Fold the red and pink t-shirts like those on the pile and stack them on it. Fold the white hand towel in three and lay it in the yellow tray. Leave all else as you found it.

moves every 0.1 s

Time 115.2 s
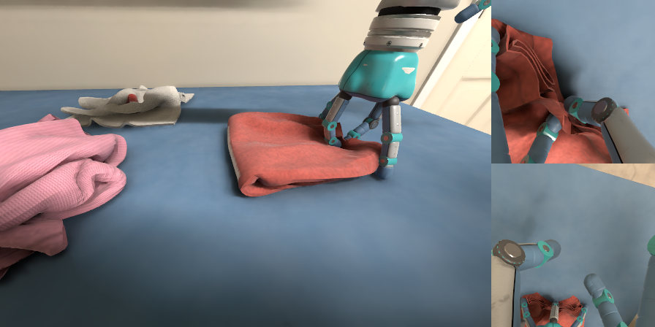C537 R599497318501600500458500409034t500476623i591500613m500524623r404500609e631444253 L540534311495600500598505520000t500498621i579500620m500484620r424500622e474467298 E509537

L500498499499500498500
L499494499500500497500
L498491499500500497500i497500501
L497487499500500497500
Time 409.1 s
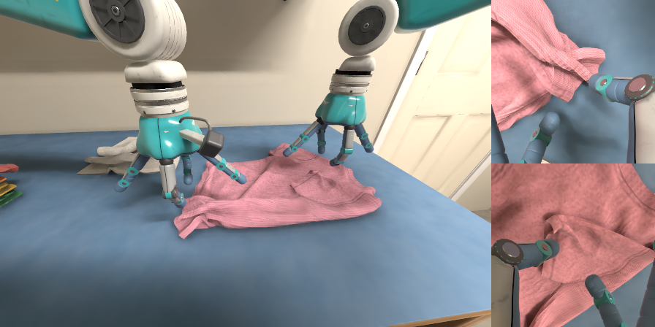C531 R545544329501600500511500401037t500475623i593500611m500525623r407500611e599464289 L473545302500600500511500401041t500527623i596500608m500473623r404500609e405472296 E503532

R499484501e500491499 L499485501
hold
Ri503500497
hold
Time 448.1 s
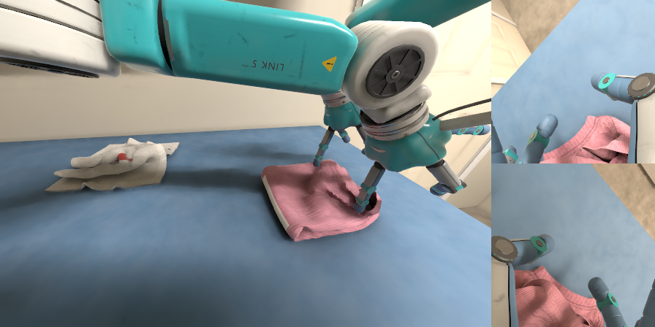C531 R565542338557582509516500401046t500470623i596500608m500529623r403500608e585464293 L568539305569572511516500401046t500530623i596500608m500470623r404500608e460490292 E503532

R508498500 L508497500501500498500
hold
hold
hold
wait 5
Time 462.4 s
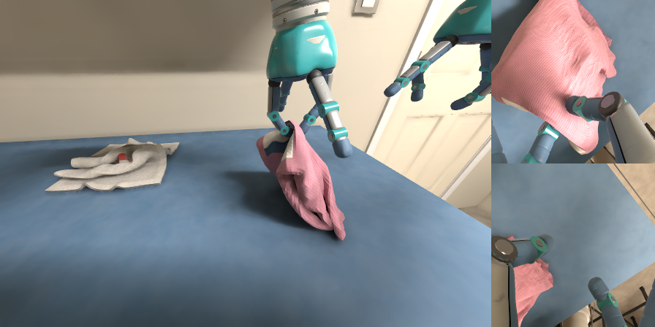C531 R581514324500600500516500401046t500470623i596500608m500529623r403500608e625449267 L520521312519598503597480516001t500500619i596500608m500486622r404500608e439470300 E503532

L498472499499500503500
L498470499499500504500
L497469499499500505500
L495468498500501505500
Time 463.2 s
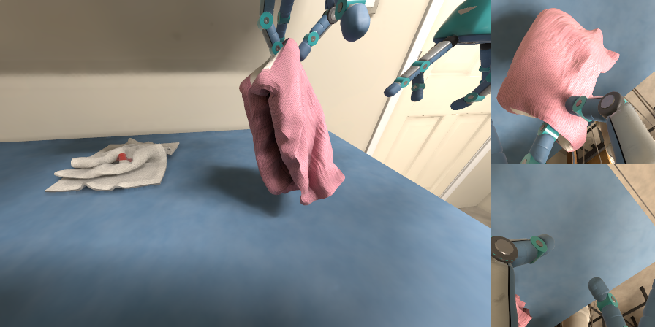C531 R581514324500600500516500401046t500470623i596500608m500529623r403500608e625449267 L515497311508600501599492513001t500500619i596500608m500486622r404500608e441455299 E503532

L483475498500502504500
L483478498500502504500
L484481499500502503500
L486484499500502502500
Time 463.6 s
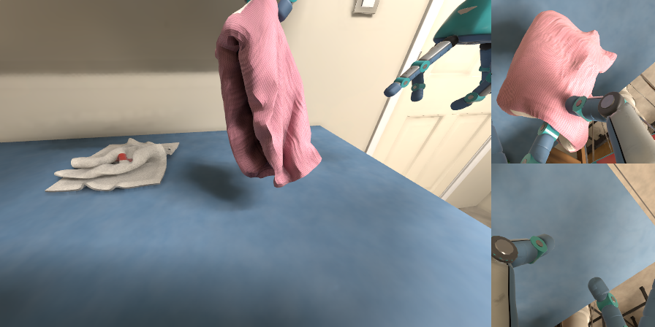C531 R581514324500600500516500401046t500470623i596500608m500529623r403500608e625449267 L508488311503600500599497511001t500500619i596500608m500486622r404500608e437449298 E503532

L487486498499501502500e492491498
L489488498499501502500e492487496
L490490499500501502500e493487496
L494493499e496493498
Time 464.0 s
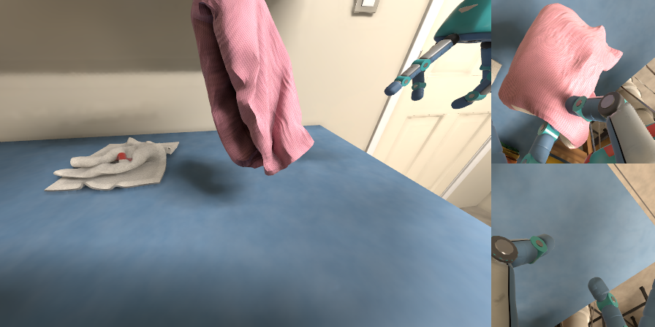C531 R581513324500600500516500401046t500470623i596500608m500529623r403500608e625448267 L502482311500600500600500508001t500500619i596500608m500486622r404500608e434444297 E503532

Le498497499
hold
hold
hold
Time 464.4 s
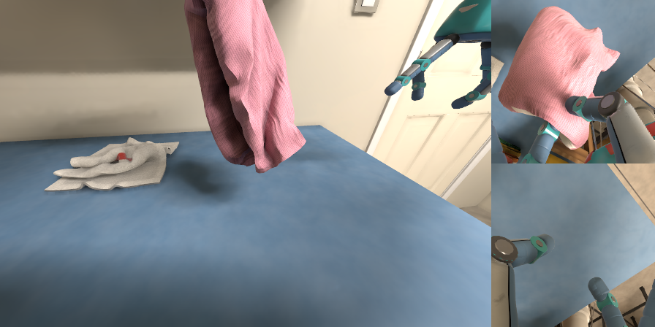C531 R581513324500600500516500401046t500470623i596500608m500529623r403500608e625448267 L502482311500600500600500508001t500500619i596500608m500486622r404500608e433443296 E503532

hold
hold
hold
hold
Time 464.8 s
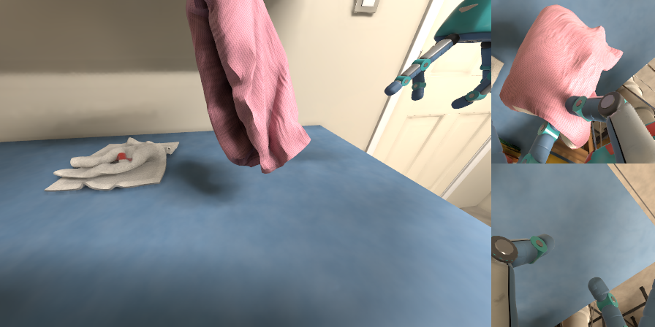C531 R581513324500600500516500401046t500470623i596500608m500529623r403500608e625448267 L502482311500600500600500508001t500500619i596500608m500486622r404500608e433443296 E503532

hold
hold
hold
hold
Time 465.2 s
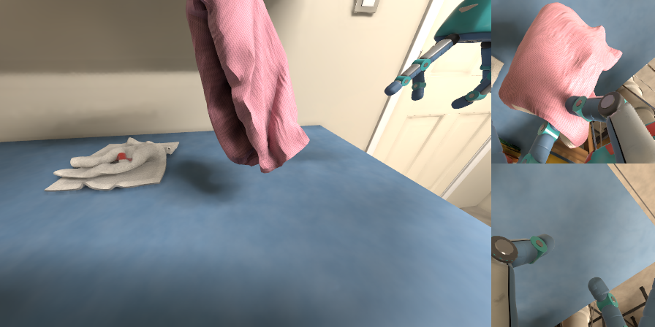C531 R581513324500600500516500401046t500470623i596500608m500529623r403500608e625448267 L502482311500600500600500508001t500500619i596500608m500486622r404500608e433443296 E503532

hold
hold
hold
hold
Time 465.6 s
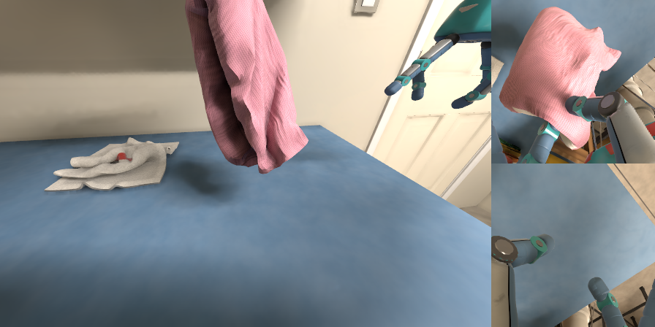C531 R581513324500600500516500401046t500470623i596500608m500529623r403500608e625448267 L502482311500600500600500508001t500500619i596500608m500486622r404500608e433443296 E503532

hold
hold
hold
hold
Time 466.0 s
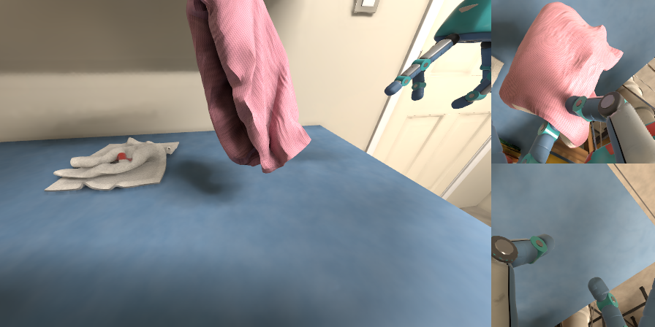C531 R581513324500600500516500401046t500470623i596500608m500529623r403500608e625448267 L502482311500600500600500508001t500500619i596500608m500486622r404500608e433443296 E503532

hold
hold
hold
hold
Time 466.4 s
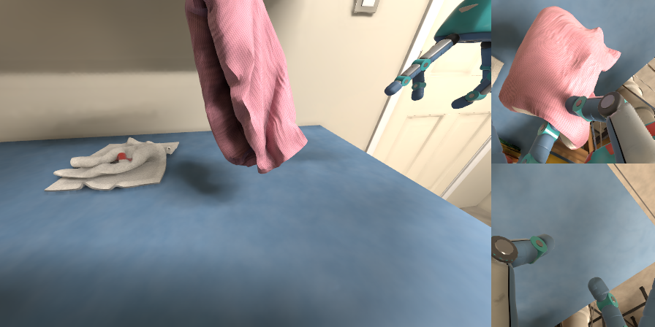C531 R581513324500600500516500401046t500470623i596500608m500529623r403500608e625448267 L502482311500600500600500508001t500500619i596500608m500486622r404500608e433443296 E503532

hold
hold
hold
hold
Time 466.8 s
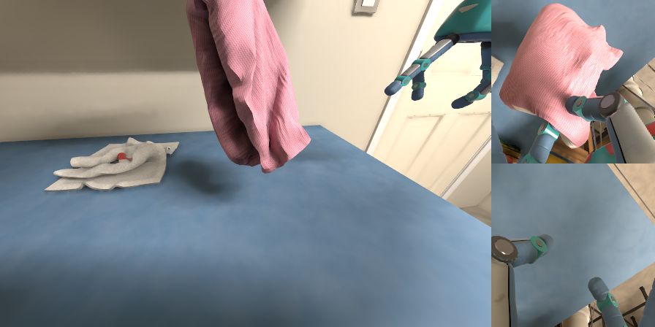C531 R581513324500600500516500401046t500470623i596500608m500529623r403500608e625448267 L502482311500600500600500508001t500500619i596500608m500486622r404500608e433443296 E503532

hold
hold
hold
hold
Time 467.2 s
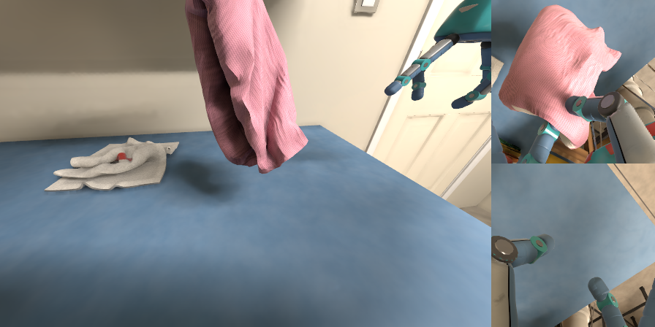C531 R581513324500600500516500401046t500470623i596500608m500529623r403500608e625448267 L502482311500600500600500508001t500500619i596500608m500486622r404500608e433443296 E503532

hold
hold
hold
hold
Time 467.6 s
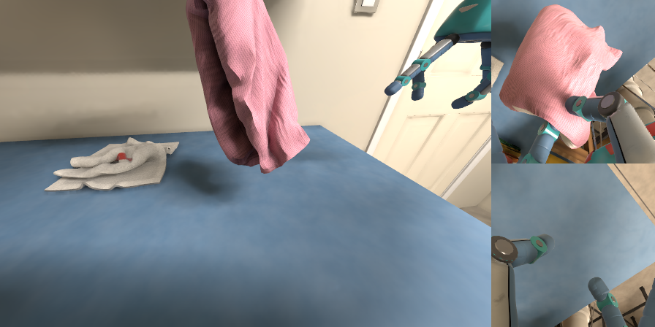C531 R581513324500600500516500401046t500470623i596500608m500529623r403500608e625448267 L502482311500600500600500508001t500500619i596500608m500486622r404500608e433443296 E503532

hold
hold
hold
hold
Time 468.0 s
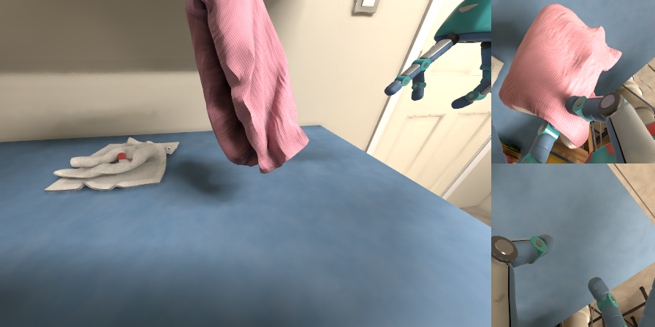C531 R581513324500600500516500401046t500470623i596500608m500529623r403500608e625448267 L502482311500600500600500508001t500500619i596500608m500486622r404500608e433443296 E503532

hold
hold
B500500503
B500500513
B500500529
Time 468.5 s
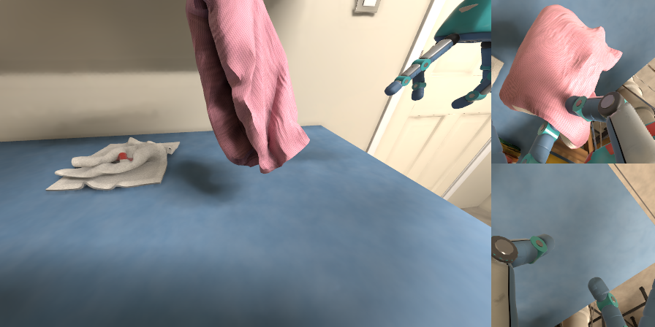C531 R581513324500600500516500401046t500470623i596500608m500529623r403500608e625448268 L502482311500600500600500508001t500500619i596500608m500486622r404500608e433443296 E503532

R498498499 L499498498 B500501545
L498499499 B500502556
R499499501 B500504563
R500500501 B500506569
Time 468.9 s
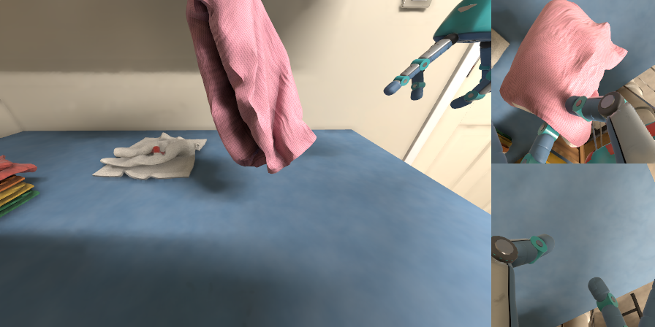C531 R580513324500600500516500401046t500470623i596500608m500529623r403500608e624448271 L501482311500600500600500508001t500500619i596500608m500486622r404500608e431443295 E503532

R499499500 B500508570
B500510566
B500513558
B500515548
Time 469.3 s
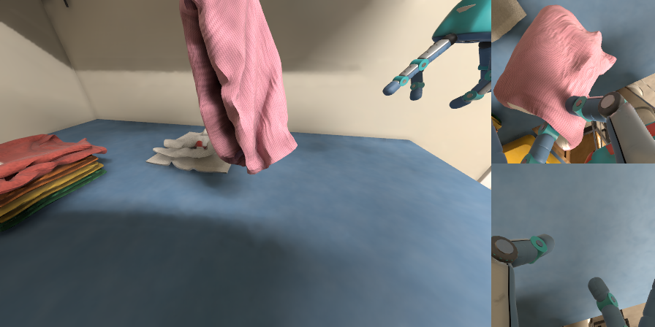C531 R580513324500600500516500401046t500470623i596500608m500529623r403500608e625449268 L501482311500600500600500508001t500500619i596500608m500486622r404500608e433443297 E503532

B500517535
R501499499 L500498499 B500519522
hold
R501498497
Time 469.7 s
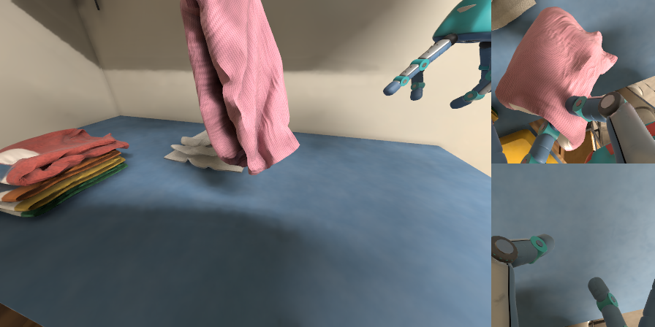C531 R580513324500600500516500401046t500470623i596500608m500529623r403500608e625448267 L501482311500600500600500508001t500500619i596500608m500486622r404500608e433443296 E503532

hold
hold
hold
hold
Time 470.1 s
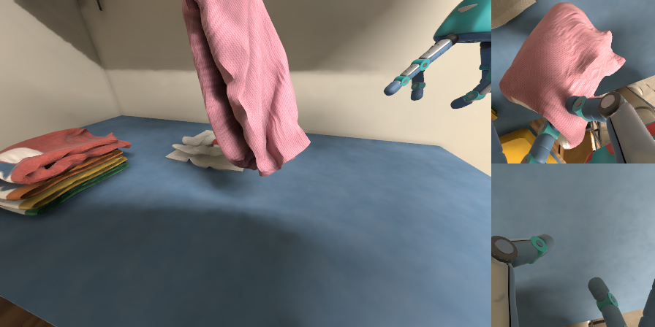C531 R581513324500600500516500401046t500470623i596500608m500529623r403500608e625448267 L501482311500600500600500508001t500500619i596500608m500486622r404500608e433443296 E503532

R500498498 L501498498
hold
hold
hold
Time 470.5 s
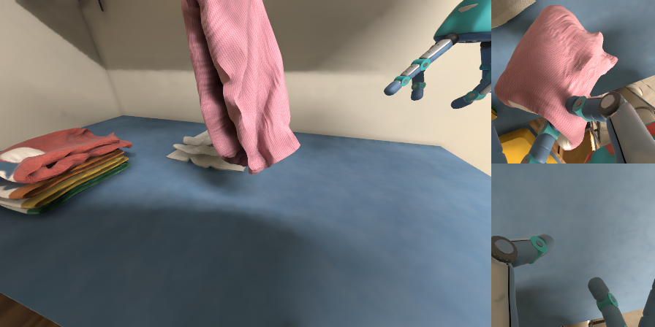C531 R581513324500600500516500401046t500470623i596500608m500529623r403500608e625448267 L502482311500600500600500508001t500500619i596500608m500486622r404500608e433443296 E503532

B500500500
hold
hold
R502498499 L501499499
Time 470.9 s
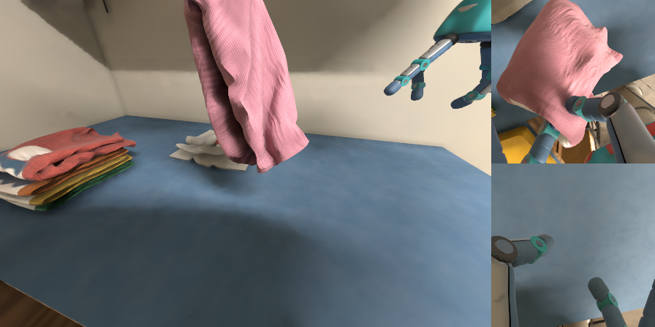C531 R581513324500600500516500401046t500470623i596500608m500529623r403500608e625449268 L502482311500600500600500508001t500500619i596500608m500486622r404500608e433443297 E503532

R503500500500501500500 L503500502500501500500 E502499
R502499497 E515499
E543497
R498498499 L498498498500499500500 E577495
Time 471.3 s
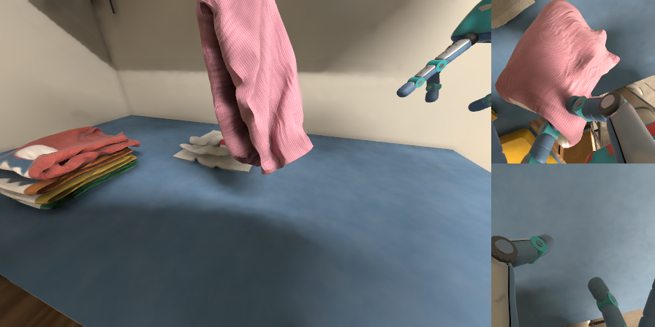C531 R587513318500600500510500400046t500470623i596500608m500529623r403500608e628449260 L507482310500600500600500502001t500500619i596500608m500486622r404500608e438443300 E506531

R498499502500499500500 E607494
E626493
R499498499 L498498499 E628493
E615493
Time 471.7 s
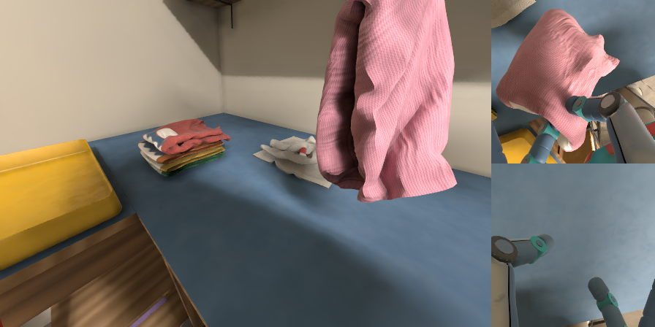C529 R619514268500600500463500407046t500470623i596500608m500529623r403500608e628449196 L545483298500600500589500455001t500500619i596500608m500486622r404500608e479444321 E534530

E586495
L500499499 E551497
hold
hold
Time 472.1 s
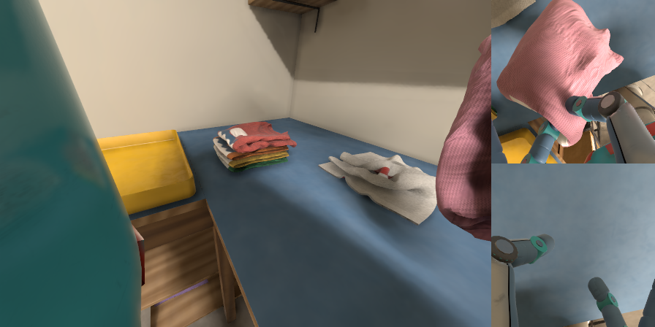C528 R626514231500600500437500422046t500470623i596500608m500529623r403500608e614450160 L563483282500600500573500431001t500500619i596500608m500486622r404500608e507444323 E551529

hold
hold
hold
hold
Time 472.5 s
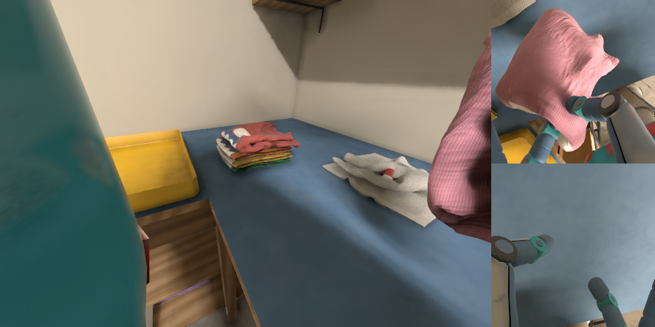C528 R626514230500600500436500423046t500470623i596500608m500529623r403500608e613450159 L564483281500600500572500431001t500500619i596500608m500486622r404500608e508444323 E552529

hold
hold
hold
hold
